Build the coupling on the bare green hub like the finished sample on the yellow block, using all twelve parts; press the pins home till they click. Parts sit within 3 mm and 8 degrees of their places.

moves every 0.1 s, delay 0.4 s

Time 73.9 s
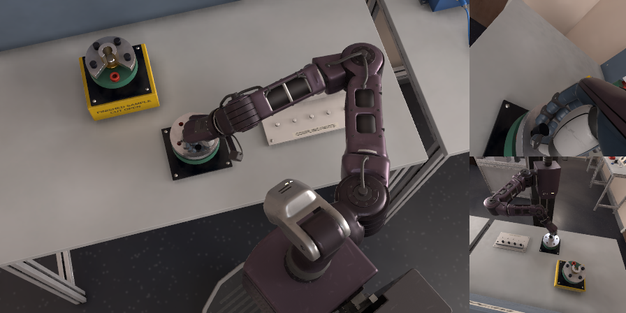C568 R480809380499600502400499507009t514528604i520550605m504548605r491536547l482535543e565763404

Rt500499500i500499500m500499500
R499498499t500498500i500502500m500502500
R500498499t500496500i500504500m500505500
R500497499t500494500i500507500m500509500r500500501l500500501
R500495499t499495500r501497503l501498502
R500486498m501505500r500498505l500498504
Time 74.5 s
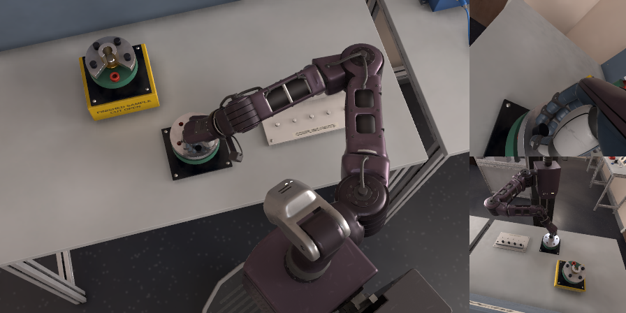C568 R480810380499600502400499507011t514527604i520551605m504548605r491536547l482535543e565763404

R502478500r500499503l500499503
R513476507500503500500r500500502l500500502
R526480515500506500500r500501503l501500501
R538488522500509500500l501500501
R544495526500510500500r500501503l500500501
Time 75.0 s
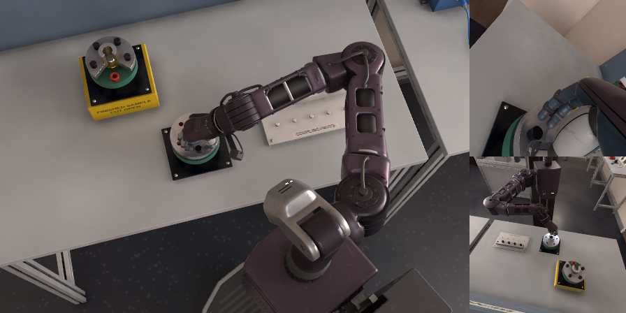C568 R480804380499600502400499508025t513521604i520558605m505558605r492534551l482533546e566760404

R546499528500510499500r500500502l500500501
R546500527499509499500l500500501
R546500527499509500500l500500501
R546500528500510500500r500499501l500500501
R547499528500510499500l500500501
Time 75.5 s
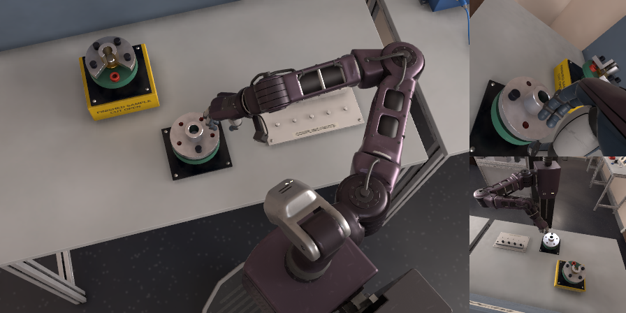C568 R497799390499600502402498520025t513520604i520558605m505558605r492535554l482533548e583757401

R546500528500510499500
R545500527500510500500l501500501
R545500528500510500500
R546500528500510499500
R546501528499510499500e519497477
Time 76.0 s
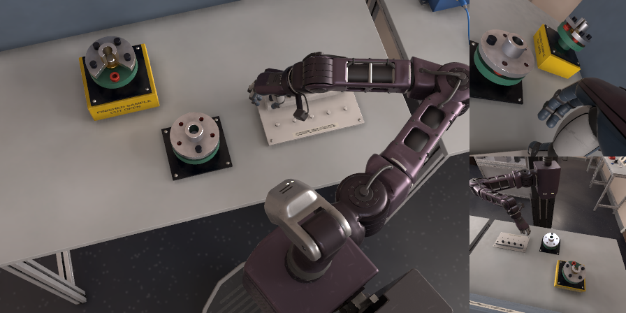C568 R523799406499600501408499538025t513520604i520558605m505558605r492534556l482533549e611753384

R543507527500509499500e515500481
R540515525500509500500
R530525518500509499500
R519533511500508499500
R508531505500506499500
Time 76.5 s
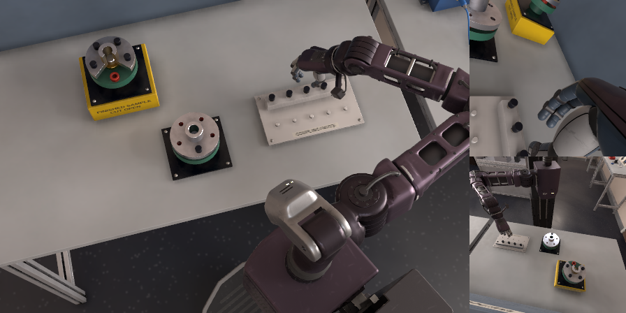C568 R547800421499600500416499554025t513520604i520558605m505558605r492533556l482533550e622750371

R502523502500504500500
R500512500
R499504499
hold
hold
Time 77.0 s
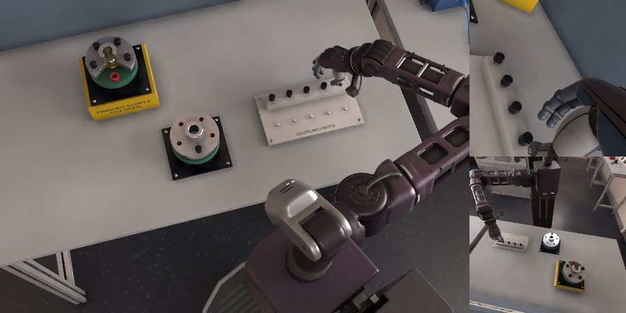C568 R557814427500600500423500564025t513520604i520558605m505558605r492533556l482533550e622750370

hold
hold
R498500500
hold
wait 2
R499506500
